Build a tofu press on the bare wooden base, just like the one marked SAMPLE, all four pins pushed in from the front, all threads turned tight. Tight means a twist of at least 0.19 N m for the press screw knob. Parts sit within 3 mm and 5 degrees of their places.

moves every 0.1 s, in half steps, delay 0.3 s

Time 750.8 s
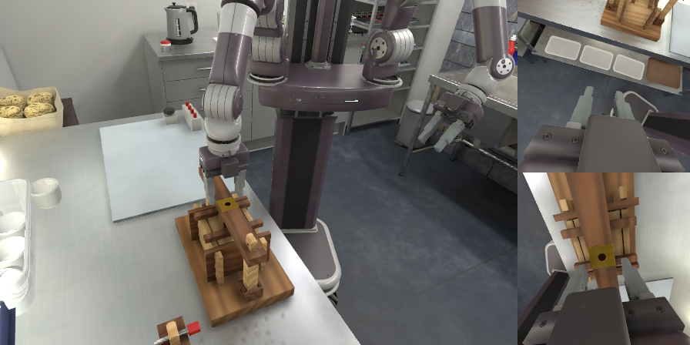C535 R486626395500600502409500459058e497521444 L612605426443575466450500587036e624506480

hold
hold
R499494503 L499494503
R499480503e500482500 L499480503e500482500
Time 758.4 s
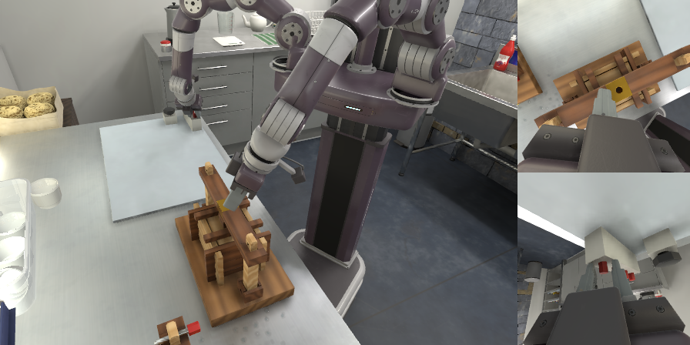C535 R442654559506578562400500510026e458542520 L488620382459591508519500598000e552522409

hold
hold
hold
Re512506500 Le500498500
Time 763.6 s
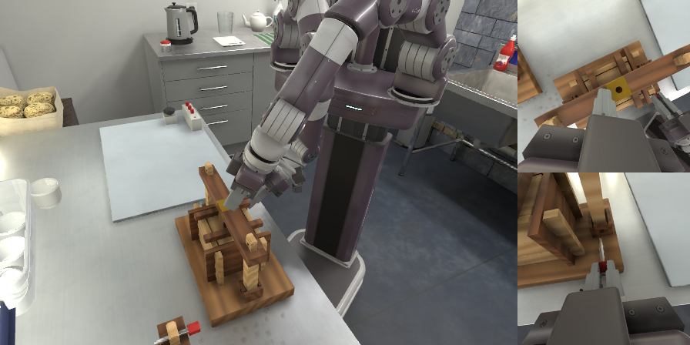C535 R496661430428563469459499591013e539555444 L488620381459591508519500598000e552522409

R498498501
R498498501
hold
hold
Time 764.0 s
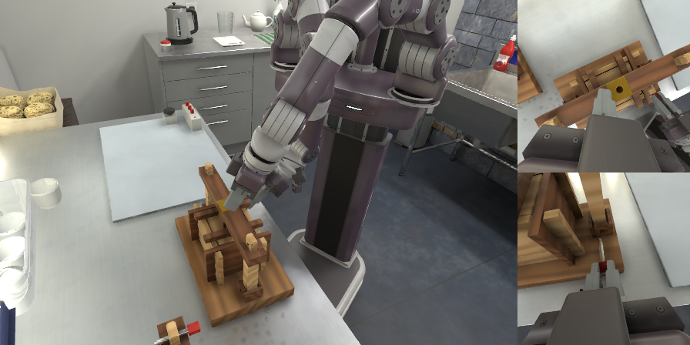C535 R496661430428563469459499591013e538555444 L488620381459591508519500598000e552521409

R489500502499502503500 L499510503
R478504502500502504500 L498522504500498500500
R473502498 L496526505
R475500494 L499524506
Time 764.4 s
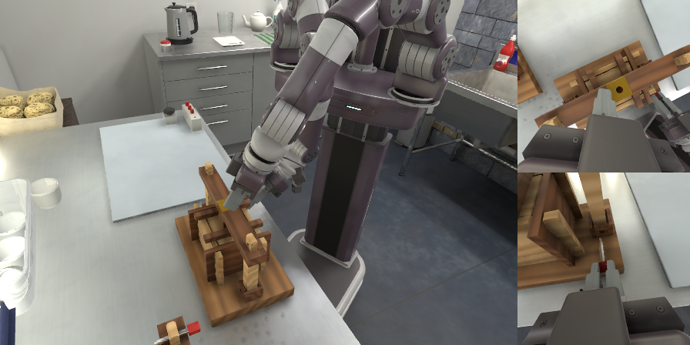C535 R495661430428562470460498592013e538556444 L488621381459591508520500598000e552522409

R474498493500502500500 L500516504
R470500490
R460502485
R454502484
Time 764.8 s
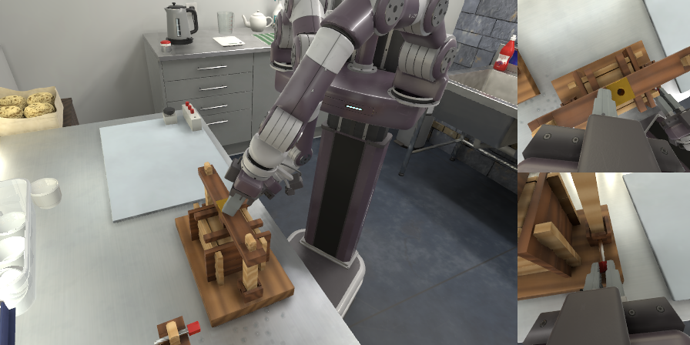C535 R490661429427562470460498592013e532556443 L487624382458590507519501598000e551525409

R454502484
R457502484
R464502487
R470502490
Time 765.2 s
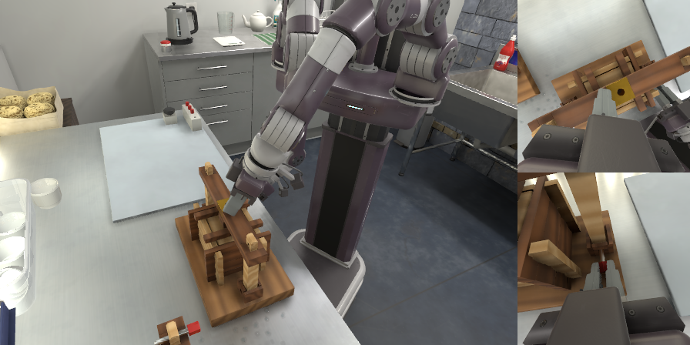C535 R484661426427562470460498592013e525557443 L487624382458590507519501598000e551525409

R478502495
hold
hold
hold
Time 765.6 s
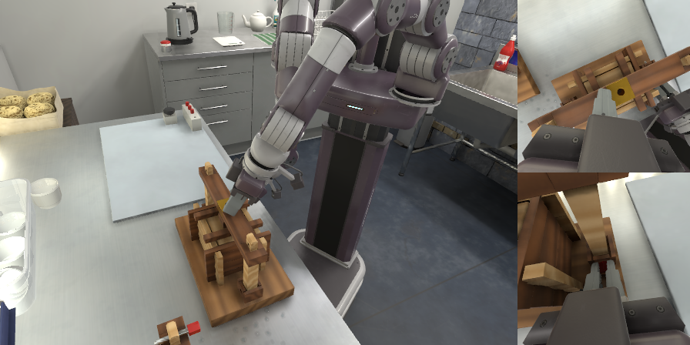C535 R479661424427562470460498592013e521557443 L487624382458590507519501598000e551525409

R496500500 L502494503
R499498503498502501515 L504476502
R501498502 L500472500
R501498502500500500500
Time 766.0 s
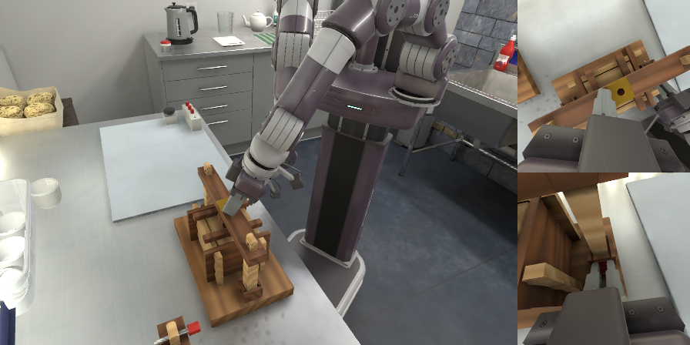C535 R479661424427561470460498592013e522557443 L488623382458591508519500598000e551524409

hold
hold
hold
R504496502
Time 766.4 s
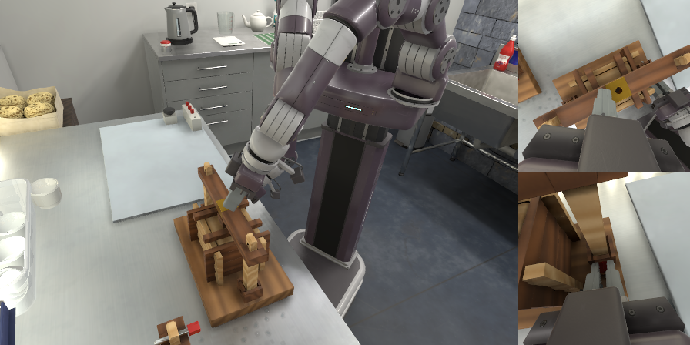C535 R479661424427561470460498592014e522557443 L487620382459591508519500598000e552522410

R511490507
R524482511
R537470517
R538460523501500502500
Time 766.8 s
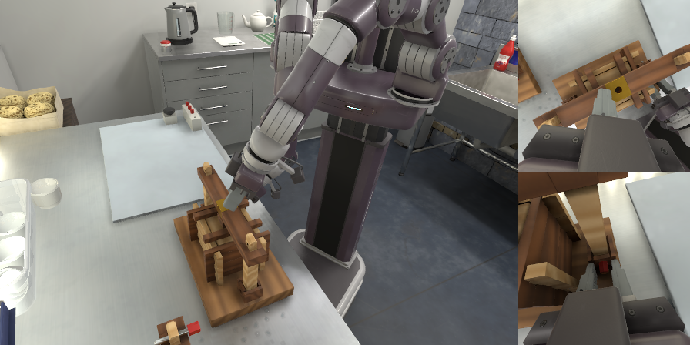C535 R480660425427561470460498592028e523556443 L487620382459591508519500598000e552522410

R498460542510496501500
R448464561519492500500
R416472566523490502500
R405482564521488503500
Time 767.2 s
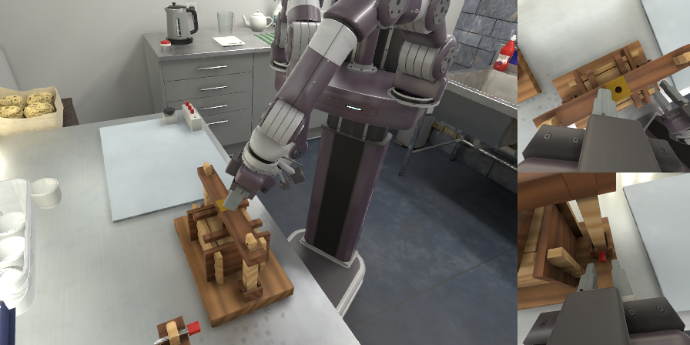C535 R485653430427562471459495591028e527548444 L488620382459591508519500598000e552522410

R404488562519488504500
R408490564519488504500
R411492569518488506500 L504498502
R415492575516486507500
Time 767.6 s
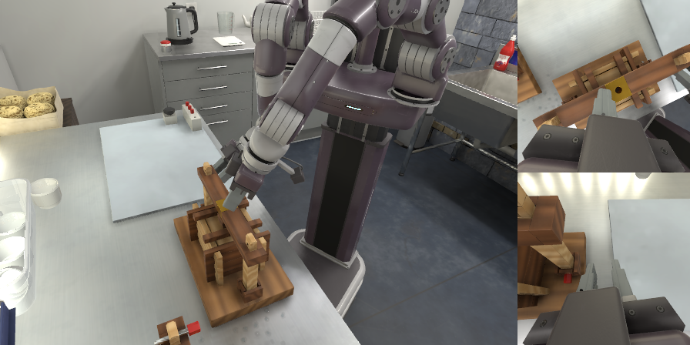C535 R466649444429566474451481585028e504542452 L487620382459591508519500598000e552522410

R421492582517486508500
R430492588519486507500
R443494597520486506500
R454494604521488503500
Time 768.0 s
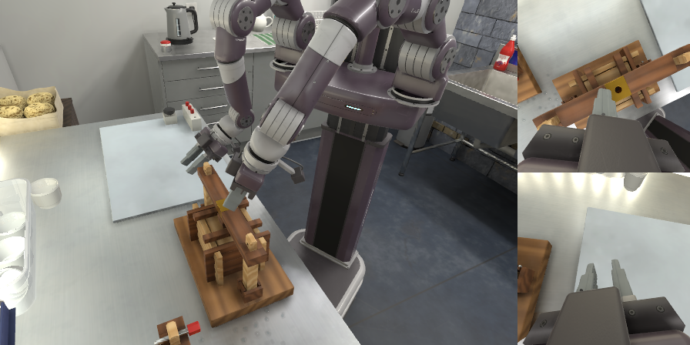C535 R447647459429566475443468576028e482540469 L487620382459591508519500598000e552522410

R467496610528492496500
R478498615535496488500
R488498616537496479500
R496498618537496472500
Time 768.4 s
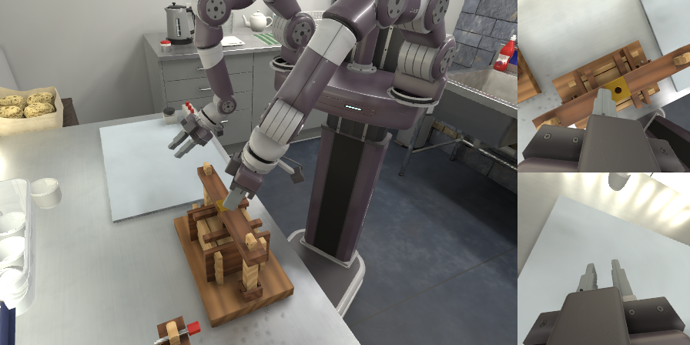C535 R436647481431569480437456563028e470538491 L487620382459591508519500598000e552522410

R501500619534496467500
R505500617529494463500
R506498616524490464500
R508498615520488464500
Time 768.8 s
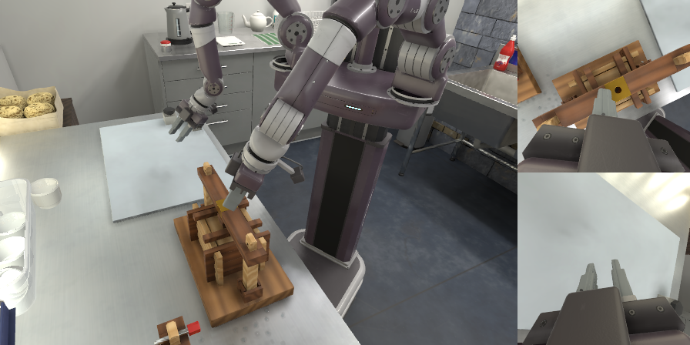C535 R434647506446584497425454548028e468529509 L487620382459591508519500598000e552522410

R510500614516486464500
R509498610510486468500
R507498583507488477500
R505498558503490486500
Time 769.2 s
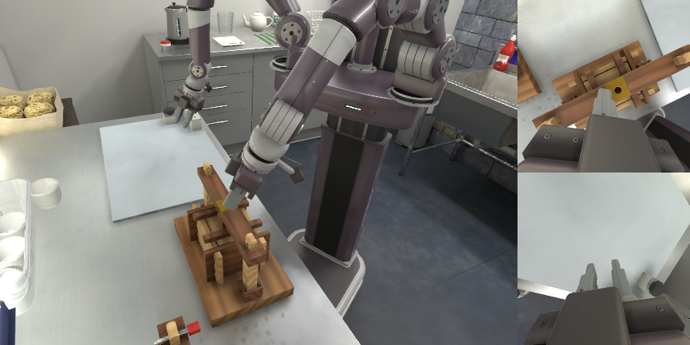C535 R435647531470595505411470534028e468524525 L487620382459591508519500598000e552522410

R502496548503492489500
R502498548501494487500
R502498548500492488500
R505500553503490486500
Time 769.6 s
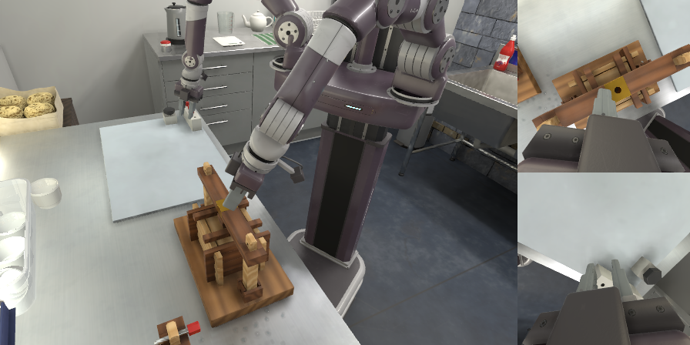C535 R436648545482598507405481525028e466524534 L487620382459591508519500598000e552522410

R508500561509488485500
R509500567513488483500
R508500561513488483500
R505502553514490484500
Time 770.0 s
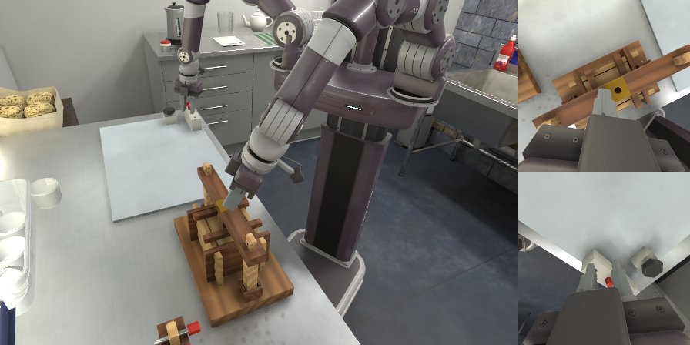C535 R437648557492599508402491518028e466526540 L487620382459591508519500598000e552522410

R502500534511494491500
hold
hold
hold
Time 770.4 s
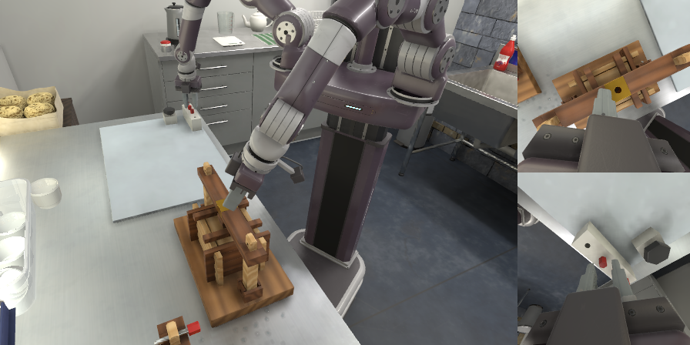C535 R437649568502599516401500510028e466530543 L487620382459591508519500598000e552522410

hold
R503498501
R504498500
hold
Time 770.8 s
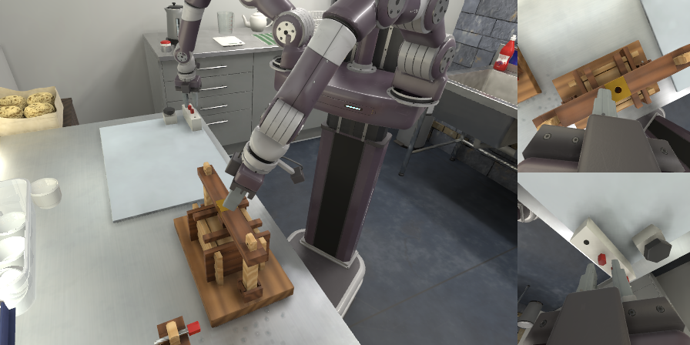C535 R437649568502599517401500510028e465530543 L487620382459591508519500598000e552522410

hold
R502504496502500499500
R504512495502502499500
R504520495
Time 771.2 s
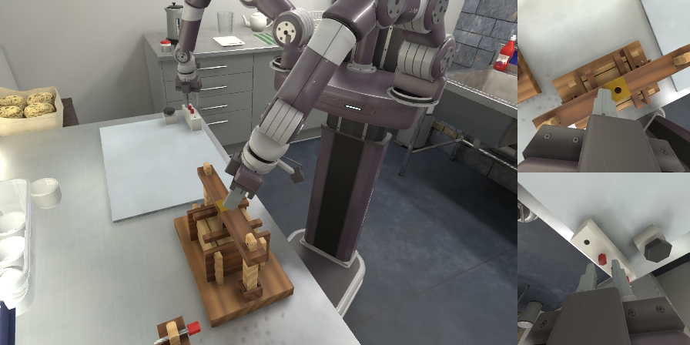C535 R438649568502599517401500510028e466530543 L487620382459591508519500598000e552522410

R503526498
R503522501
R503514501
R502506499
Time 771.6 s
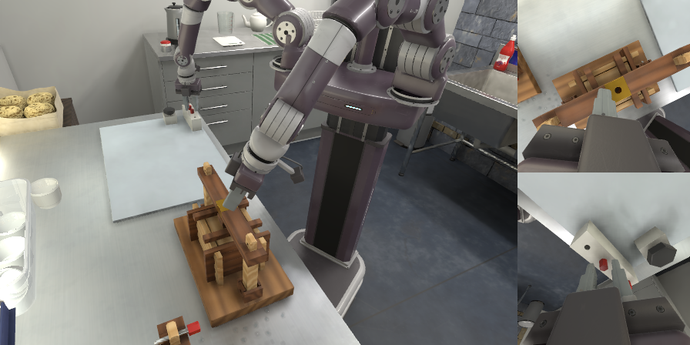C535 R438653567503598518401501511028e464534543 L487620382459591508519500598000e552522410

hold
R503500501
R503500501500500500472
hold
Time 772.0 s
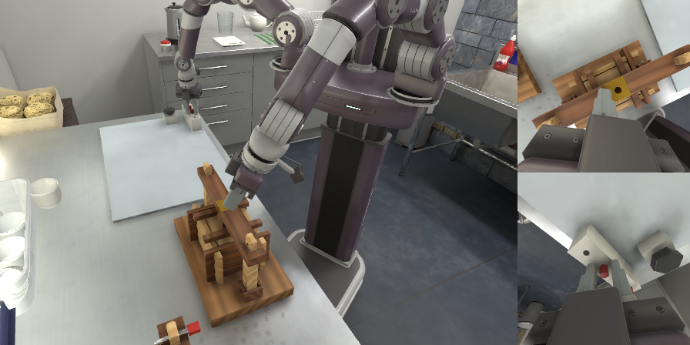C535 R438655567503598518401501511028e464536543 L487620382459591508519500598000e552522410

hold
hold
hold
hold
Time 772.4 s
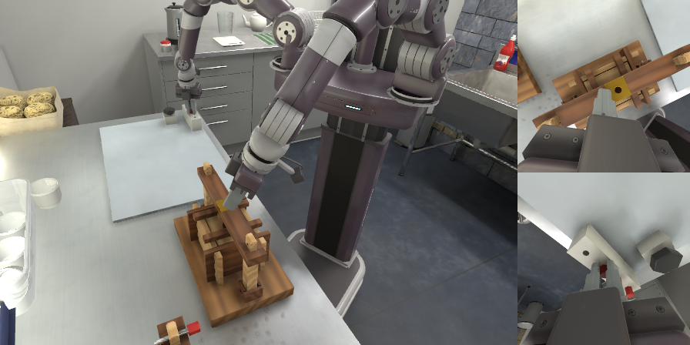C535 R438655567503598518401501511013e464536543 L487620382459591508519500598000e552522410

R504488500
R504474500
R503456501
R503446501
